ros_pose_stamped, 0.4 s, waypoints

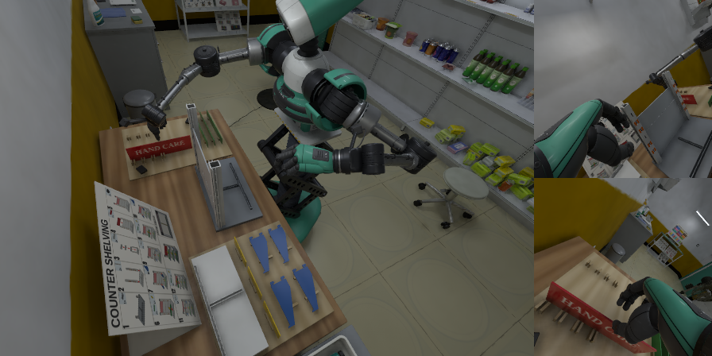R 599 -211 863, -2 -11 -99, 0 -99 11, 24, tips 15 27 125, 23 67 125, 6 66 125, -10 40 66, -21 39 60. L 305 351 1097, 35 -40 -85, -75 43 -51, 24, tips 15 -27 124, 24 -66 126, 6 -66 125, -10 -40 66, -22 -39 60. Base. Camera 598 728 1582, -35 -56 -75, -89 44 9
right_pose: {position: {x: 0.5988, y: -0.2106, z: 0.8631}, orientation: {x: 0.999, y: -0.002, z: -0.008, w: 0.053}}
right_gripper: {position: 0.0241}
right_thumb: {thumb_x: 0.0149, thumb_y: 0.0274, thumb_z: 0.1245}
right_index: {index_x: 0.0235, index_y: 0.0667, index_z: 0.1249}
right_middle: {middle_x: 0.0064, middle_y: 0.0663, middle_z: 0.1250}
right_ring: {ring_x: -0.0099, ring_y: 0.0401, ring_z: 0.0662}
right_little: {little_x: -0.0212, little_y: 0.0391, little_z: 0.0596}
left_pose: {position: {x: 0.3052, y: 0.3509, z: 1.0966}, orientation: {x: -0.462, y: 0.843, z: -0.271, w: 0.058}}
left_gripper: {position: 0.0241}
left_thumb: {thumb_x: 0.0153, thumb_y: -0.0272, thumb_z: 0.1243}
left_index: {index_x: 0.0239, index_y: -0.0663, index_z: 0.1256}
left_middle: {middle_x: 0.0062, middle_y: -0.0662, middle_z: 0.1251}
left_ring: {ring_x: -0.0101, ring_y: -0.0400, ring_z: 0.0658}
left_little: {little_x: -0.0215, little_y: -0.0387, little_z: 0.0596}
base: {forward: 0.0000, left: 0.0000, turn_left: 0.000}

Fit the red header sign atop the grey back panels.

right_pose: {position: {x: 0.6000, y: -0.2052, z: 0.8219}, orientation: {x: 0.999, y: -0.007, z: 0.001, w: 0.050}}
right_gripper: {position: 0.0238}
right_thumb: {thumb_x: 0.0143, thumb_y: 0.0275, thumb_z: 0.1241}
right_index: {index_x: 0.0235, index_y: 0.0669, index_z: 0.1251}
right_middle: {middle_x: 0.0064, middle_y: 0.0664, middle_z: 0.1250}
right_ring: {ring_x: -0.0100, ring_y: 0.0403, ring_z: 0.0669}
right_little: {little_x: -0.0217, little_y: 0.0391, little_z: 0.0593}
left_pose: {position: {x: 0.3047, y: 0.3504, z: 1.0970}, orientation: {x: -0.462, y: 0.843, z: -0.271, w: 0.058}}
left_gripper: {position: 0.0238}
left_thumb: {thumb_x: 0.0154, thumb_y: -0.0272, thumb_z: 0.1243}
left_ring: {ring_x: -0.0102, ring_y: -0.0402, ring_z: 0.0654}
left_little: {little_x: -0.0213, little_y: -0.0387, little_z: 0.0596}
